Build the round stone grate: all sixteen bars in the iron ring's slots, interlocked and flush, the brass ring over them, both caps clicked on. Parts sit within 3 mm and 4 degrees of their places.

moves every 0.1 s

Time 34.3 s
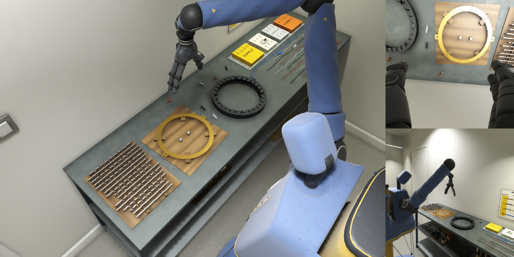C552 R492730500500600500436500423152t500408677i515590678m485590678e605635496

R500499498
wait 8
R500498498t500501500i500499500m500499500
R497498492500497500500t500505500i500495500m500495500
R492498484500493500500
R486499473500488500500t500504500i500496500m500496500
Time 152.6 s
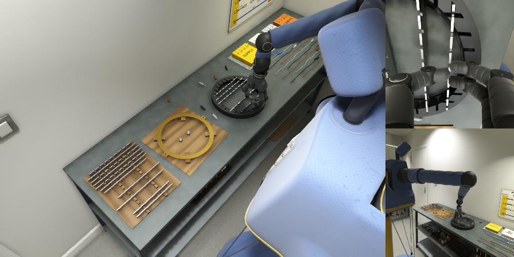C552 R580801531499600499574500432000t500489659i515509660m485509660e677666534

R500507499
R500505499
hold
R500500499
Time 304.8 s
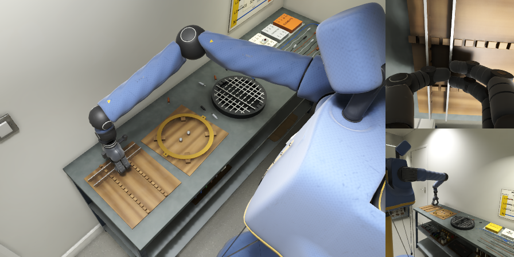C552 R414804431499600500574501433000t500489658i515509660m485509660e501668475

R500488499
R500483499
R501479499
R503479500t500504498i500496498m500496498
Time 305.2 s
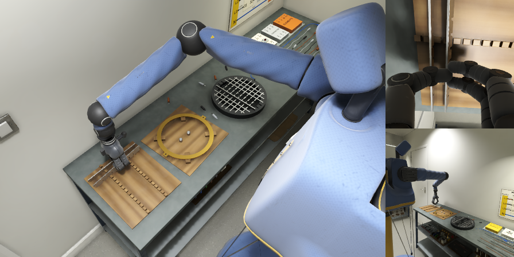C552 R414797430499600500574501433000t500493656i515506658m485506658e502664476

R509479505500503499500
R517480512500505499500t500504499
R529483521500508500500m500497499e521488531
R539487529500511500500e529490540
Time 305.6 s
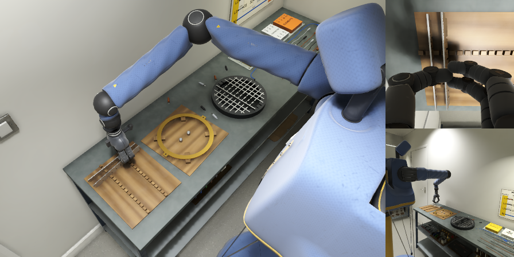C552 R420790436499600501569501428000t500494656i515505658m485505658e507658485

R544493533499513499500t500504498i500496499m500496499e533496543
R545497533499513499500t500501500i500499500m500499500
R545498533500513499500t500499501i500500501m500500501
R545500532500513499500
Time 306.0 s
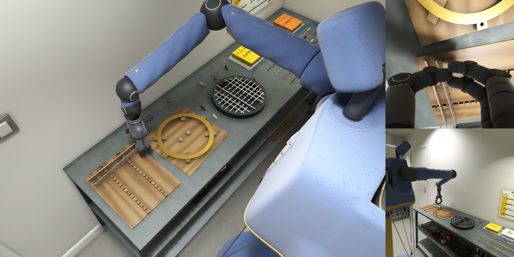C552 R441789452499600500553501415000t500493657i515506660m485506660e522657503

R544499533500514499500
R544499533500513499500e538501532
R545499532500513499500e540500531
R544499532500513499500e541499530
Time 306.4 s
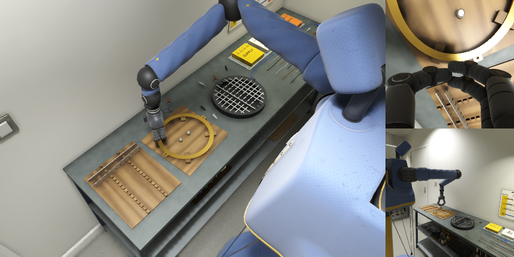C552 R459789466499600500535500406000t500493658i515506660m485506660e540657518

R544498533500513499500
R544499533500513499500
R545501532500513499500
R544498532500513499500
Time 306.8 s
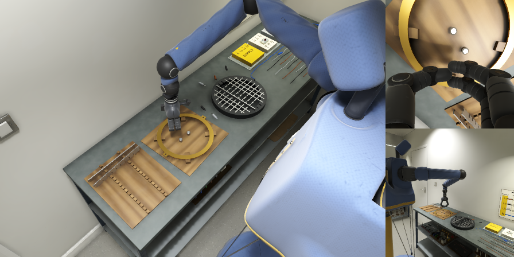C552 R478789480500600500517500401000t500493658i515506660m485506660e559657530

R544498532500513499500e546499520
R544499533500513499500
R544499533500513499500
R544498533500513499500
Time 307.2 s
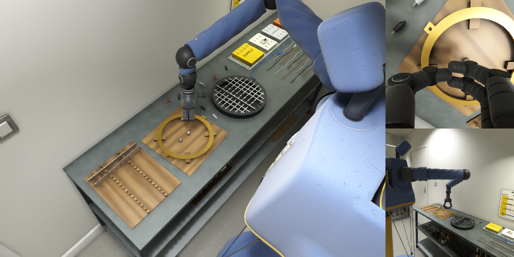C552 R496789495500600500498500400000t500493658i515506660m485506660e580657539

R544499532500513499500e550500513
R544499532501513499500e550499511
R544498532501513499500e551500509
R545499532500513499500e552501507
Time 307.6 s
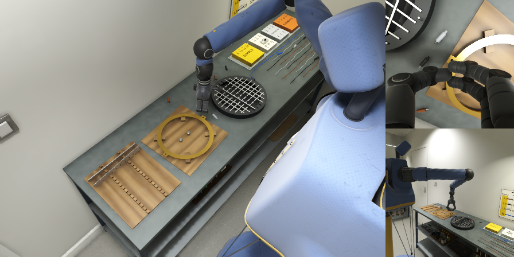C552 R515789509501600500479500402000t500493658i515506660m485506660e602656544

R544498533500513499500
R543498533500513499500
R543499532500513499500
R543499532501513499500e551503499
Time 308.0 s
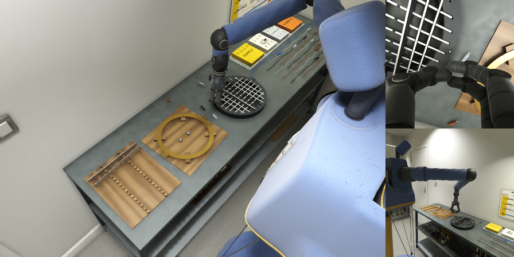C552 R533789523502600499461500408000t500493658i515506660m485506660e625657545

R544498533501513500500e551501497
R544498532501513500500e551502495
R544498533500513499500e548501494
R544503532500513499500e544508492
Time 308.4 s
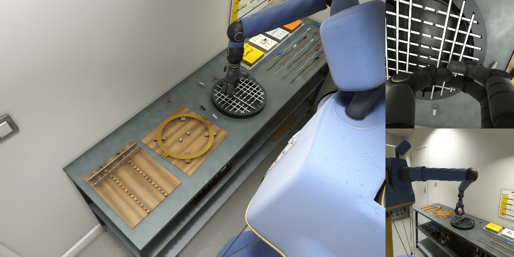C552 R552789538502600499444500417000t500492658i515506660m485506660e646658544

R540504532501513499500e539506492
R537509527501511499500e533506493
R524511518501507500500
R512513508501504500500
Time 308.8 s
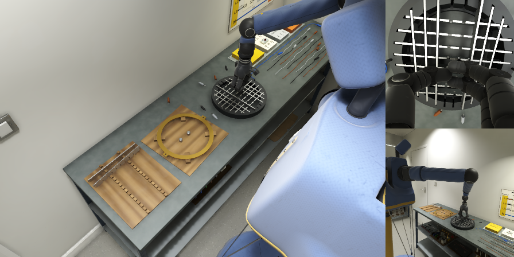C552 R565793548502600499434500425000t500492658i515506660m485506660e660659541

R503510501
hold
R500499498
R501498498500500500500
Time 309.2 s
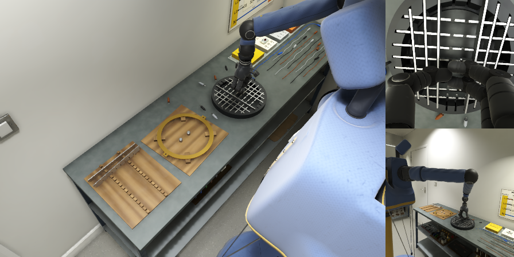C552 R565795548502600500433501426000t500492658i515506660m485506660e660661540

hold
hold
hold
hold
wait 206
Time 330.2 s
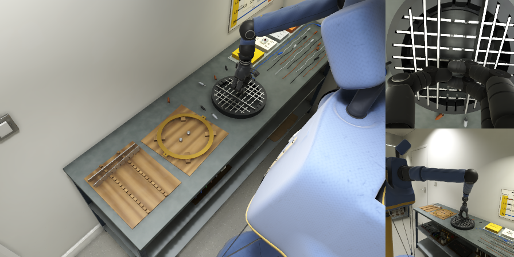C552 R565795548502600499433501426000t500492658i515506660m485506660e660661540

R496499494
R490499489t500499501i500501500m500501500
R484498483501500501500t500495501i500504500m500504500
R481498480501500502500t500493501i500507500m500507500
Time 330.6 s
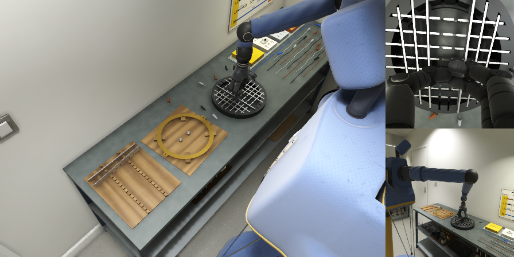C552 R561795544501600500433501426000t500490658i515508660m485508660e657661541

R484499481
R488499486500500501500
R493499492
hold
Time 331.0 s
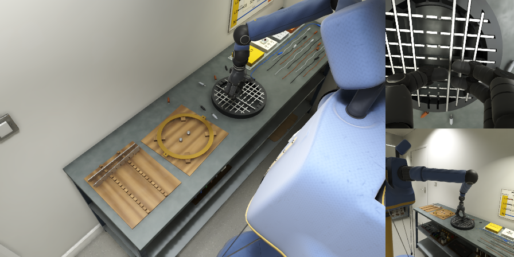C552 R556796539500600500433500426005t500485659i515513660m485513660e653662542

hold
hold
R501503498500500501500
R501508497
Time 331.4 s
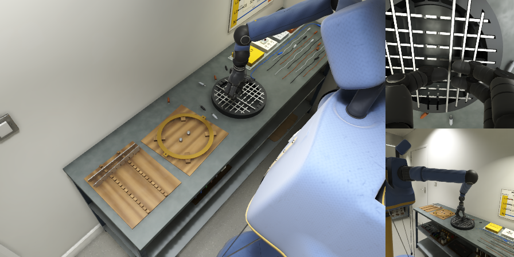C552 R556797539500600500433500426005t500485659i515513660m485513660e654662542

R502509497e499501501
R500507498e497501500
R500505499
R500504499
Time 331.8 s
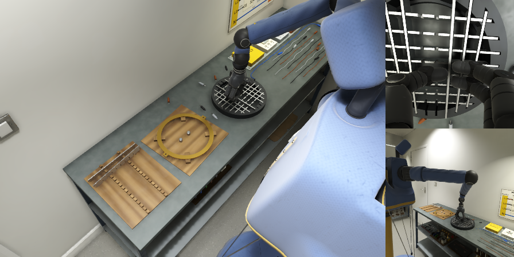C552 R557801539500600500433500426005t500485659i515513660m485513660e653663542

R501502499
hold
hold
hold
Rt500506500i500495500m500495500
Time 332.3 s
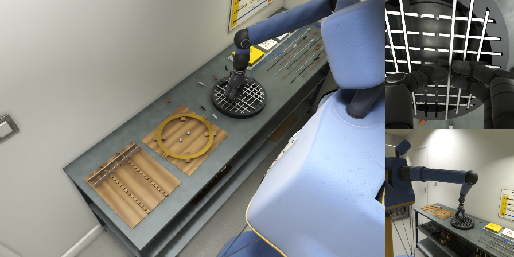C552 R557801539499600500433500426005t500485659i515513660m485513660e653663542

hold
Ri500495500m500495500
Rt500501499i500499499m500499499
Rt500503497i500498498m500498498
hold
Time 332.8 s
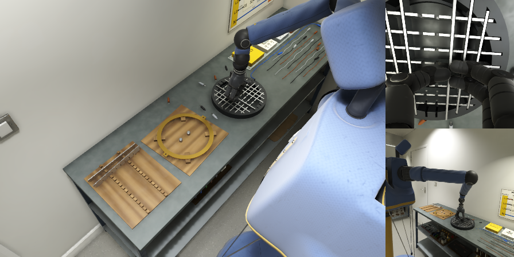C552 R557801539499600500433500426000t500490659i515510660m485510660e653663542

Rt500504497i500497498m500496498
Rt500505497i500496498
hold
Rt500506497i500495498m500495498
hold
hold
Rt500507495i500494497m500494497
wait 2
R499499499
hold
R499499500
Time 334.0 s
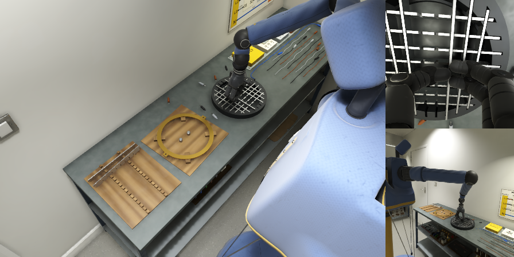C552 R556801539499600500433500426000t500490659i515509660m485509660e652663542

R499499500
R499499499
R500500498
hold
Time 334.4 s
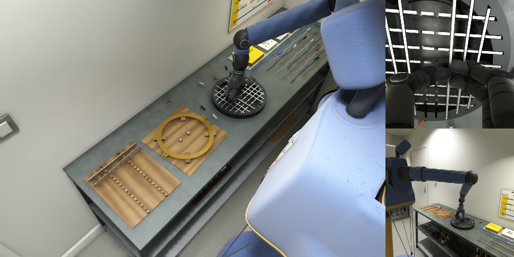C552 R556802539500600500433500426000t500490659i515509660m485509660e652664543

hold
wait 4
R499497499
hold
R500497498
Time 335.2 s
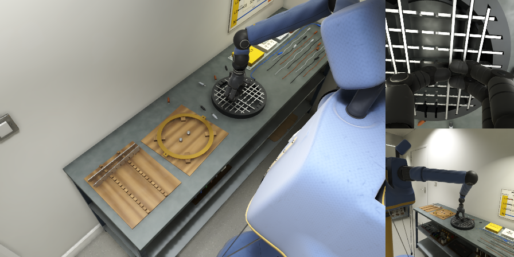C552 R556802539499600500433500426000t500490659i515509660m485509660e652664543

hold
hold
R500500499
R500502498
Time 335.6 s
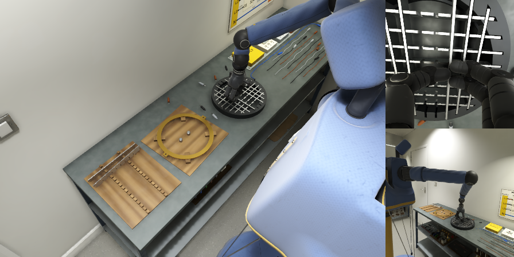C552 R556802539499600500433500426000t500490659i515509660m485509660e652664543

R500503498
R500502498
hold
hold
Rt500504498i500497499m500497499
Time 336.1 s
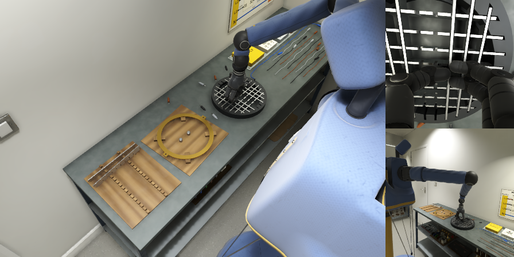C552 R556803539499600500433500426000t500490659i515509660m485509660e652664543

Rt500501500i500499500m500499500
Rt500498500i500502500m500502500
Rt500497500i500504500m500503500
Rt500495499i500505500m500505500
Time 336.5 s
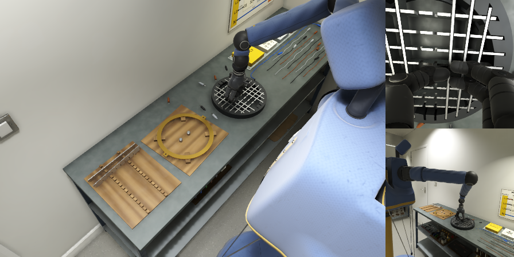C552 R556803539499600500433499426000t500488659i515510660m485510660e652664543

Rt500495500i500507501m500507501
Rm500507501
Rt500498500i500505501
Rm500504501
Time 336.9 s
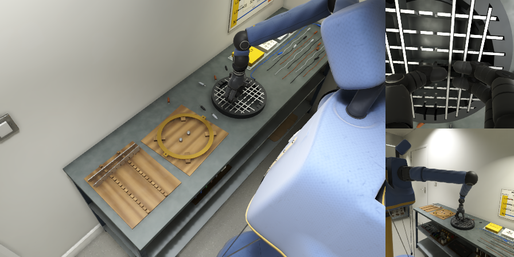C552 R556803539499600500433499426010t500483659i515516660m485516660e652664543

R500499499i500503500
R500494499
R498485498
R491477492500497500500i500499500m500499500
R479472482500493500500i500498500m500498500e483489504
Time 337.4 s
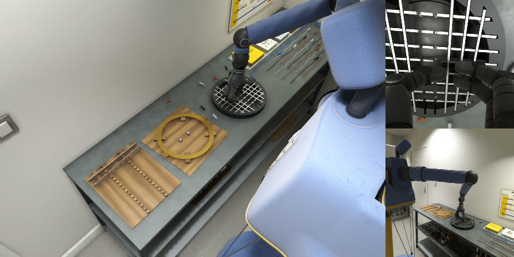C552 R555799538499600500434499425012t500483659i515518660m485518661e652663543

R466474474499489499500e466488506
R457481468499487499500i500498500e455493507
R455491466498486499500e450497506
R454495466498486499500
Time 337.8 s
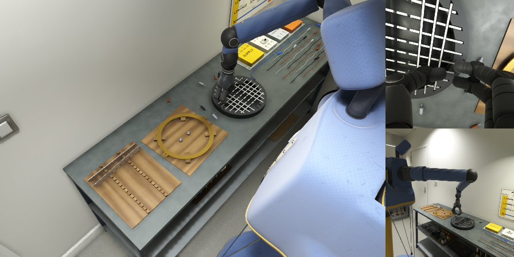C552 R539791526500600498448499414010t500483659i515516660m485516661e635659545

R455498466499486499500
R455499465499485499500e444503500
R454498465498485500500e444499497
R454498465498486500500
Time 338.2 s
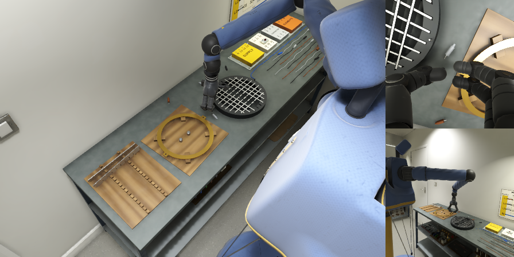C552 R519791512502600496467497405010t500483659i515515660m485516661e611659545

R454498465499486500500
R454498465499485500500
R454499465498485499500e444503488
R454499465498486499500e444500486
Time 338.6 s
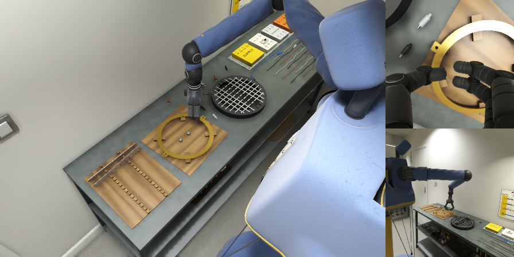C552 R500791497504600495488495401010t500483659i515515660m485516661e586659541

R453498465499486500500e445500482
R454499464499486500500e447503481
R455499465499486500500e448503478
R454497465498486500500e449501476
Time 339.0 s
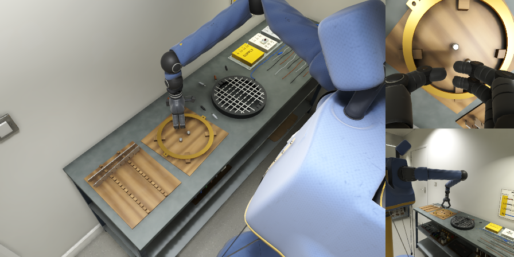C552 R483791485506600494506493400010t500483659i515515660m485516661e563659532

R454500465498485500500
R453498465499485500500
R454499465499486500500e450500468
R455499465499486500500
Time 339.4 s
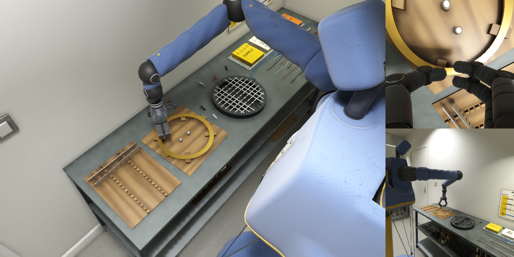C552 R461791469509599493529491405010t500483659i515515660m485516661e541659520

R454498466499486500500
R454498465499485500500
R454499465499486500500
R454499465499486500500e455500454
